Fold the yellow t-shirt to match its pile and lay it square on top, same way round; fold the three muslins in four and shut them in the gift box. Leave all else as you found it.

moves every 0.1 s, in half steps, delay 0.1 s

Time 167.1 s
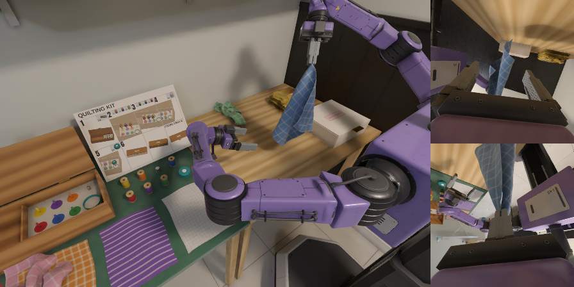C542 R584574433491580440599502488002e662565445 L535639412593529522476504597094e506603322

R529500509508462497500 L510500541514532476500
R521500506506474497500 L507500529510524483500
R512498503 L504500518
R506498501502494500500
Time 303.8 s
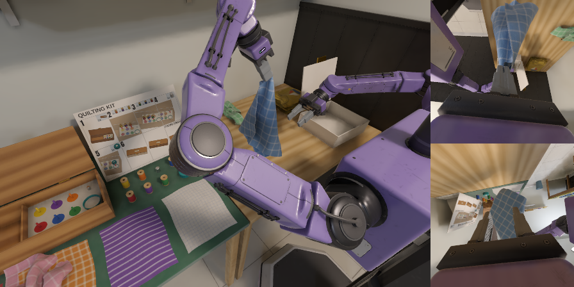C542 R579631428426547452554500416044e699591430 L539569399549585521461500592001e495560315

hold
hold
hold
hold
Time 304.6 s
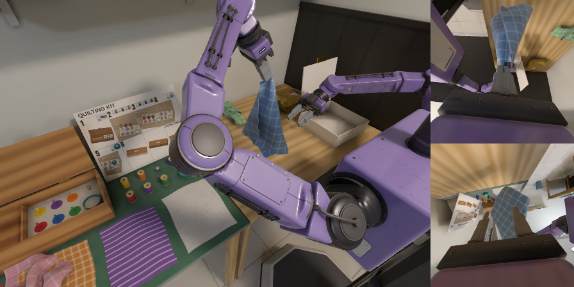C542 R579631428426547452554500416044e699591430 L539569399549585521461500592001e495560315

hold
hold
hold
hold
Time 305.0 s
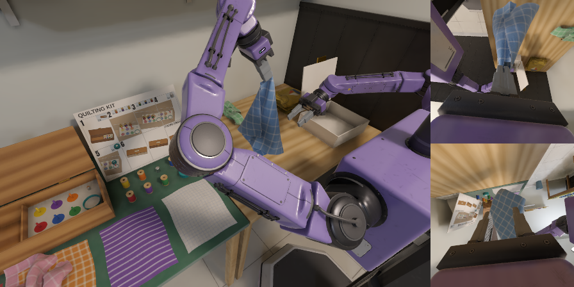C542 R579631428426547452554500416044e699591430 L539569399549585521461500592001e495560315

hold
hold
hold
hold
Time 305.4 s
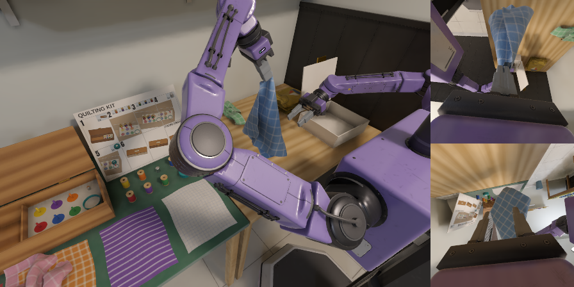C542 R579631428426547452554500416044e699591430 L539569399549585521461500592001e495560315

hold
hold
hold
hold
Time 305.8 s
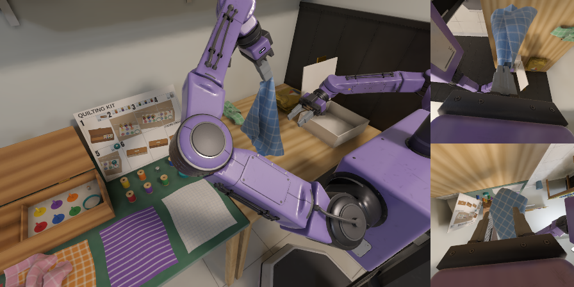C542 R579631428426547452554500416044e699591430 L539569399549585521461500592001e495560315

hold
hold
hold
hold
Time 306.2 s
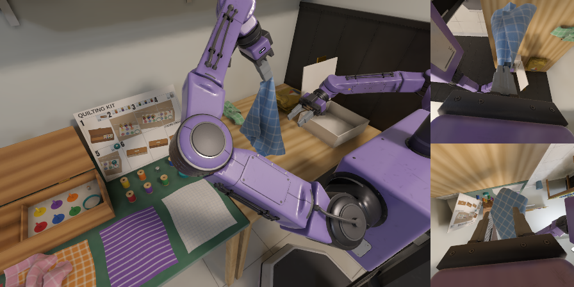C542 R579631428426547452554500416044e699591430 L539569399549585521461500592001e495560315

hold
hold
hold
hold
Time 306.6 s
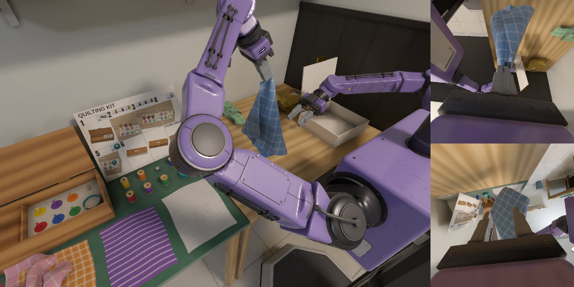C542 R579631428426547452554500416044e699591430 L539569399549585521461500592001e495560315

hold
hold
hold
hold
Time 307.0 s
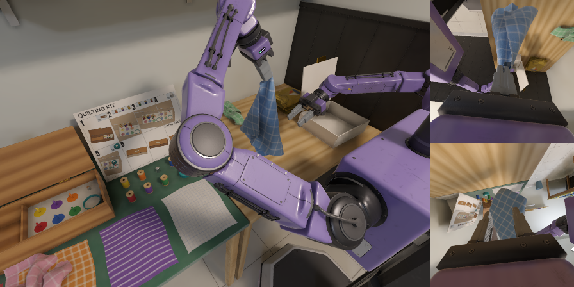C542 R579631428426547452554500416044e699591430 L539569399549585521461500592001e495560315

hold
hold
hold
hold
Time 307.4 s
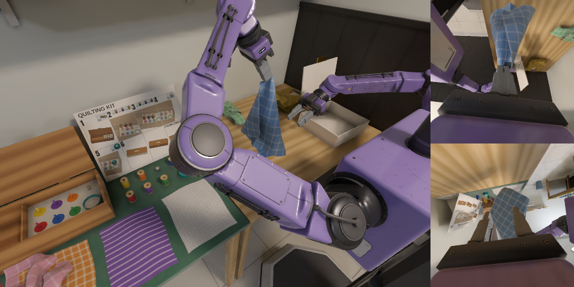C542 R579631428426547452554500416044e699591430 L539569399549585521461500592001e495560315

hold
hold
hold
hold
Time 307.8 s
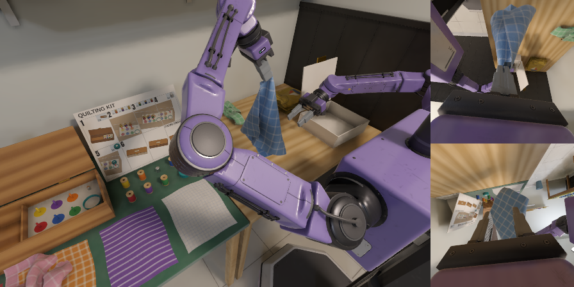C542 R579631428426547452554500416044e699591430 L539569399549585521461500592001e495560315

hold
hold
hold
hold
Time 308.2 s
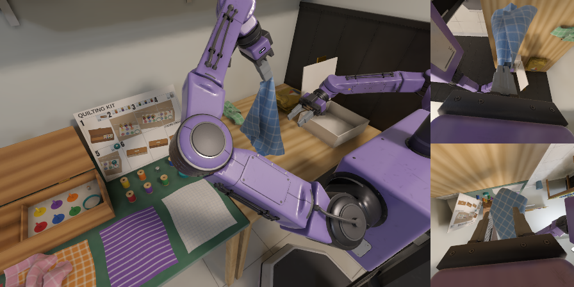C542 R579631428426547452554500416044e699591430 L539569399549585521461500592001e495560315

hold
hold
hold
hold
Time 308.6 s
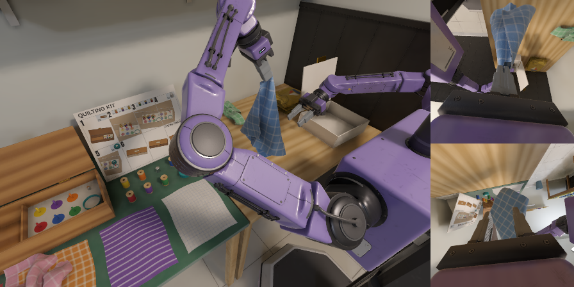C542 R579631428426547452554500416044e699591430 L539569399549585521461500592001e495560315

hold
hold
hold
hold
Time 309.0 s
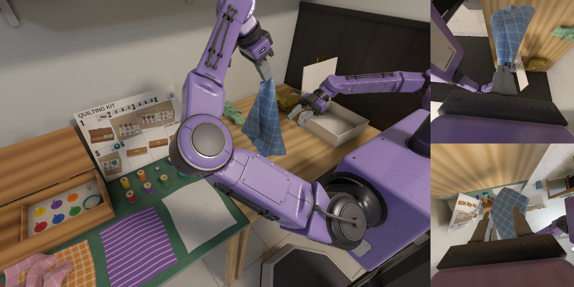C542 R579631428426547452554500416044e699591430 L539569399549585521461500592001e495560315

hold
hold
hold
hold
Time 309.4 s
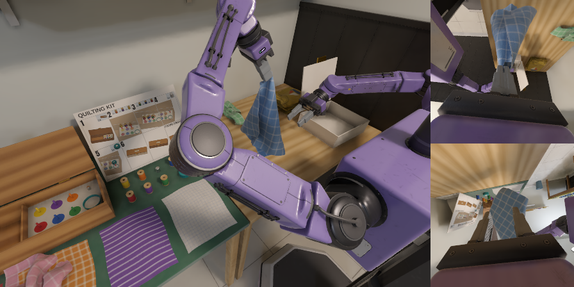C542 R579631428426547452554500416044e699591430 L539569399549585521461500592001e495560315

hold
hold
R500498500498500502500 L500500500500488500500
R502498498 L500500502500474502500
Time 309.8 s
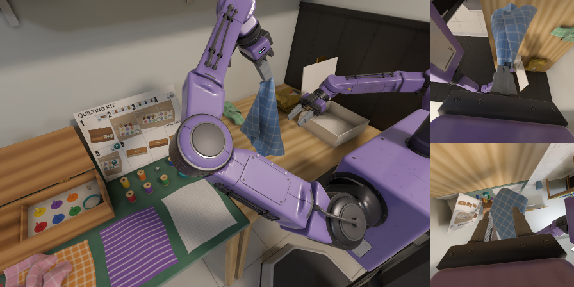C542 R579631428426547452554500416044e699591430 L539569399549585521461500592001e495560315

R502498498496500504500 L500500502498464502500
R502496498496500504500 L500500502498460502500
R502496498497500506500 L498498502498458502500e500494480
R500496500497500506500 L498500504498458502500
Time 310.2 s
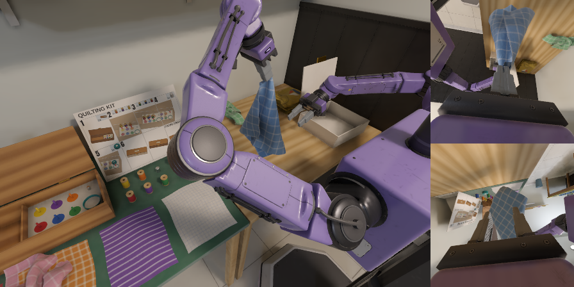C542 R580631428425544451554500416044e700592430 L539569399543586528445501583001e495559312

R500496498497500506500 L498498504498458502500
R500496498496500504500 L498500504498458500500
R502496498496500504500 L498500502498458500500
R502496498496500504500 L498500502498458500500
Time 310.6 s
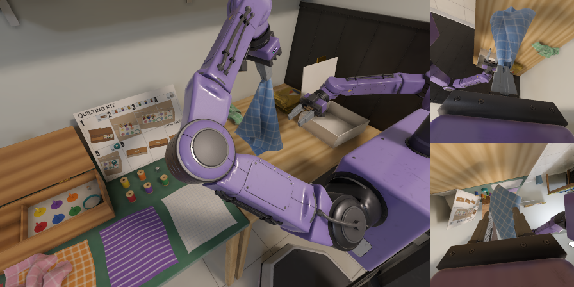C542 R580630428423541451554500416044e700592429 L539569400535586536427501569001e495557308

R502496498497500506500 L498498502498460502500
R500496498497500506500 L498500502498460502500
R502496498497500506500 L498500502498460502500
R502496498496500504500 L498500502498458502500
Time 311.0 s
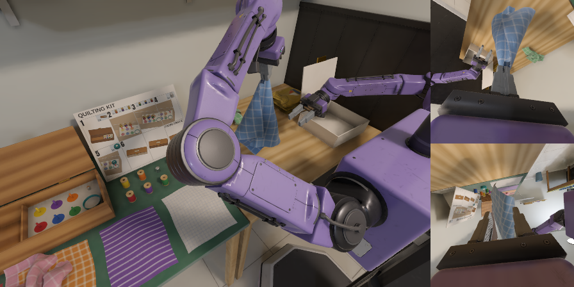C542 R580630428422538450554500416044e701593429 L538569401526587542414501551001e497555306

R502496498496500504500 L496500502498458502500
R500496498496500504500 L496498502498458502500e517480494
R500498500497500506500 L498498502498458502500
R500498500497500506500 L498500502496458502500
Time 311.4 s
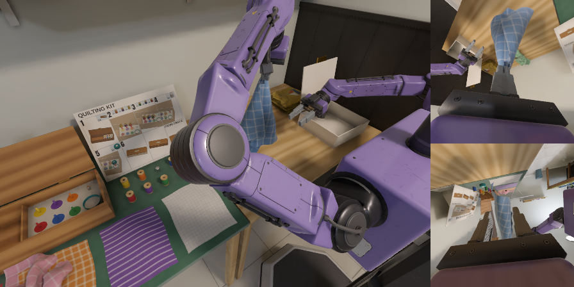C542 R580629427421535449554500416044e701594429 L538569401515588546405500530001e499551304

R502496500497500506500 L498500500496458500500
R502496498496500504500 L498500500496460500500
R502496498496500504500 L498498500498460500500
R502496498496500504500 L496500500496460500500
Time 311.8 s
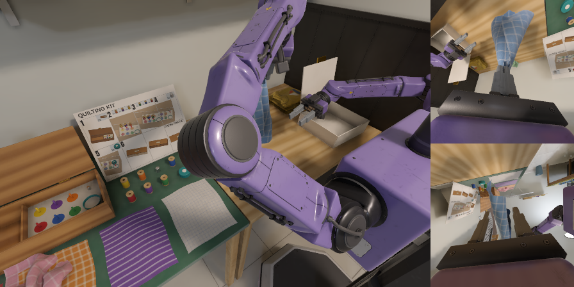C542 R580629427420531448554500416044e702595428 L538569401504589546400500508001e503548303

R502496498497500506500 L498498502496460498500e525474505
R502496500497500506500 L496500502496460498500e519480512
R500496498497500506500 L498500502496460498500e514486517
R500496498496500504500 L498500502496460498500
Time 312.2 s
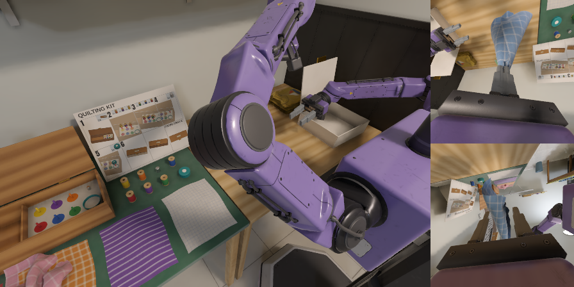C542 R580628427419528448554500416044e702595428 L537569401495590544401501486001e507543303

R500496498496500504500 L498500502496460498500e518486518
R502496498496500504500 L498500502496460498500e516488520
R502496498497500506500 L498500502496460498500
R502496500497500506500 L498500504496460498500
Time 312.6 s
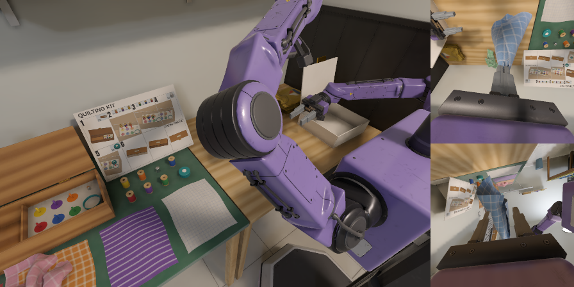C542 R581628427419525447554500416044e702596428 L537569402486591540406501465001e509541306

R500496498497500506500 L496500504496460498500e526482519
R502498498496500504500 L498498504496460498500e521486524
R502496498496500504500 L498498504496460498500
R502496500496500504500 L498500504496460498500
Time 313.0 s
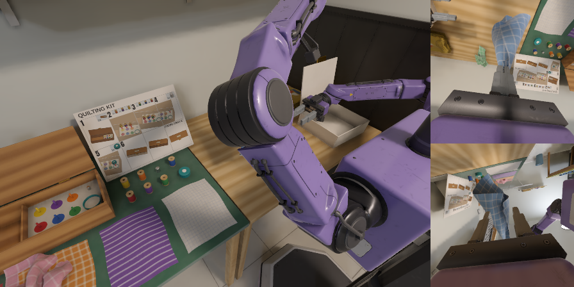C542 R581627426418521447554500416044e703596428 L537569402479592534416501445001e513538309

R500496500497500506500 L498500504496460498500e534480518
R502496500497500506500 L498500502498462500500e528486519
L500498502498472500500
hold
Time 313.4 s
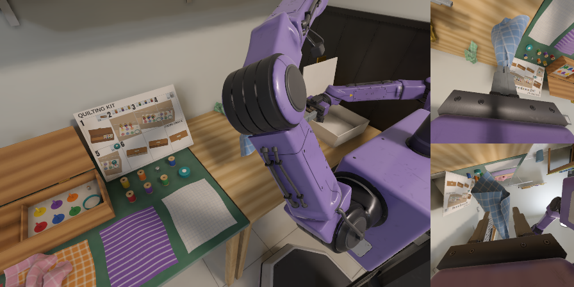C542 R581626426417518447554500416044e703597428 L536569403473593527430500429001e518536313

hold
L498500498500498500500
hold
hold
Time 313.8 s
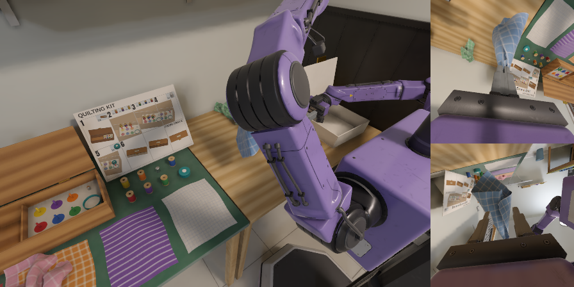C542 R581626426417517446554500416044e703597427 L536569403472593525433500426001e519535314

L500500500
hold
hold
hold
